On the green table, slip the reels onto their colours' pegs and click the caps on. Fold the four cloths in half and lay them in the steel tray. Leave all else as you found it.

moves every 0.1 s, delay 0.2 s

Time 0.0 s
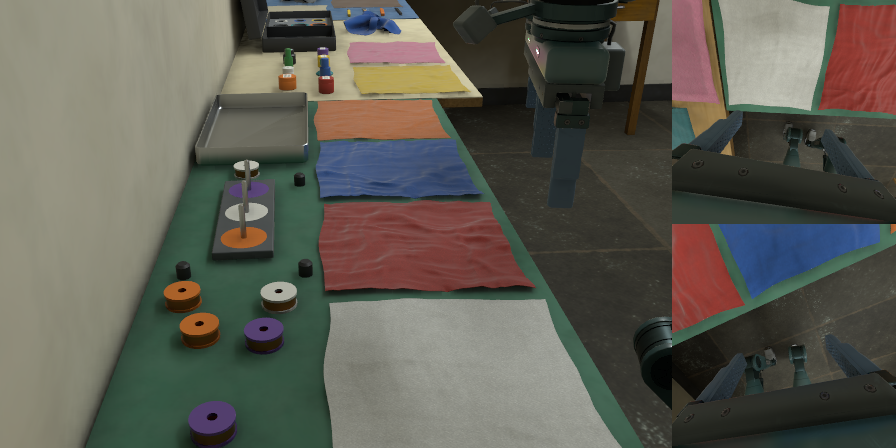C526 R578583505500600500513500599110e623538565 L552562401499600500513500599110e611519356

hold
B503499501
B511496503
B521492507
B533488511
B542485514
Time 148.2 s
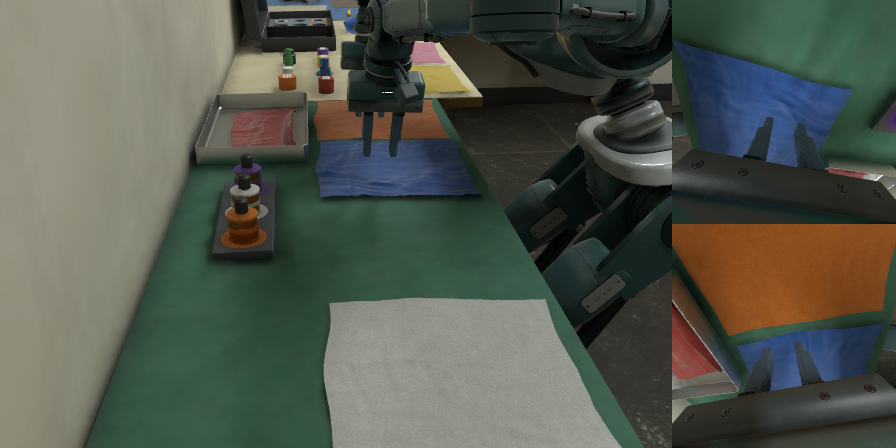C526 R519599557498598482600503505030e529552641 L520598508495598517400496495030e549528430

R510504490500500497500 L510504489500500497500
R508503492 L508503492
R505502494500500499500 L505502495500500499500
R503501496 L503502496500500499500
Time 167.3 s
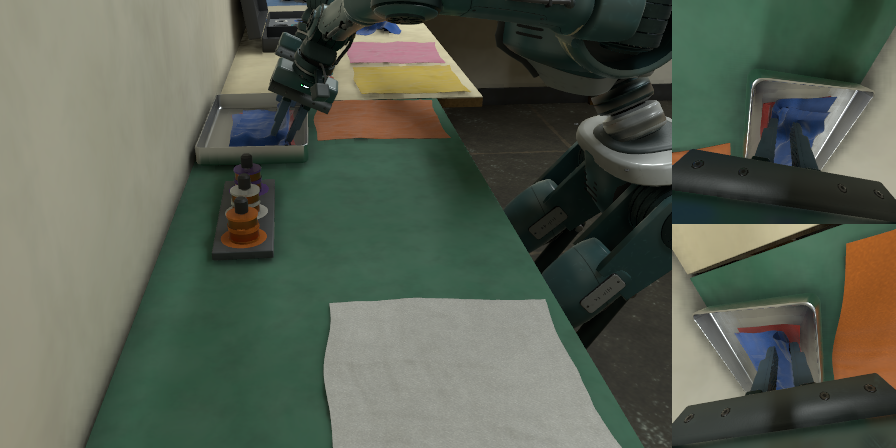C526 R475604598460590480591542505019e549554663 L476603549458589515409458495018e525529474

R503490500 L502490500
R503488500 L503488500
R503486500 L504486501
R505484500 L505484500
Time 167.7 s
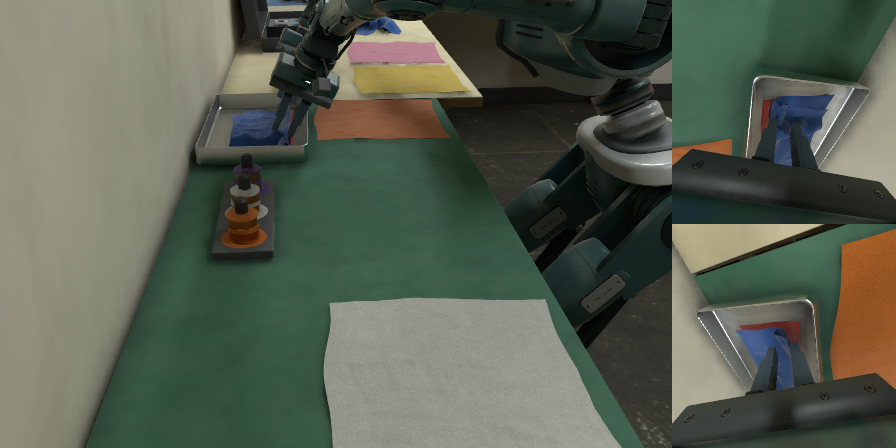C526 R476600598460589480591542505019e549552664 L477599549458589515409458495018e525526473

R505482500 L505483500
R505483500 L504483500
R503491500 L503490500
R501497500 L501496500
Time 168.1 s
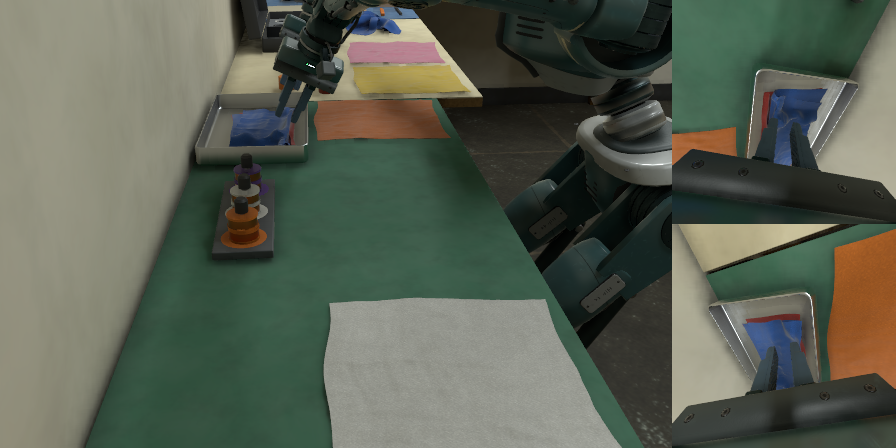C526 R478593598460589480591542505019e550550665 L479592549458589515409458495018e526523472

hold
hold
L498501501
L497501503500500499497
L494502505
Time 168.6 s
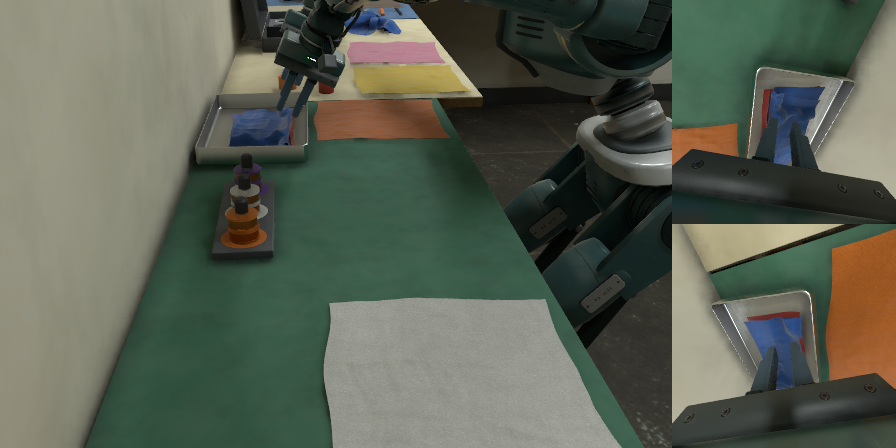C526 R478593598460590480591542505019e550550665 L479591549458589515409458495018e526522472

L491502507500500498497
L488504509500500497500
L485504511500500496497
L481506514500500496500
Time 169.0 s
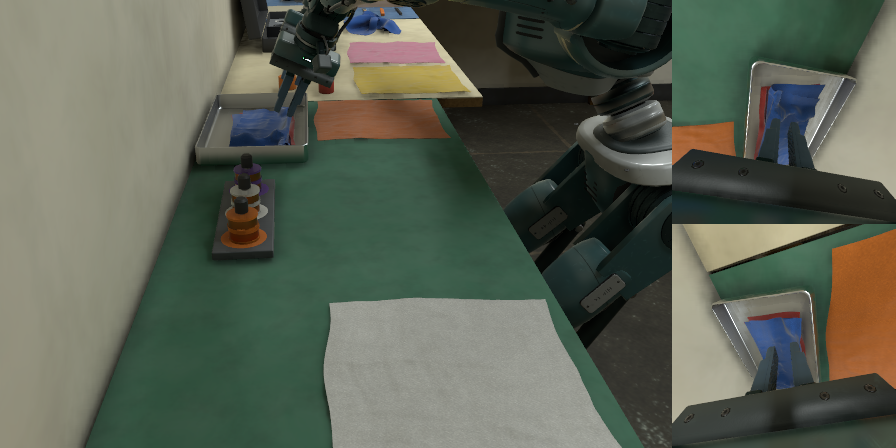C526 R478593598460590480591542505019e550550665 L476592551460590515408460495012e525524476

L478506516501500495500
L477507518501500494500
L475507518500500494491
L476509518500500495500
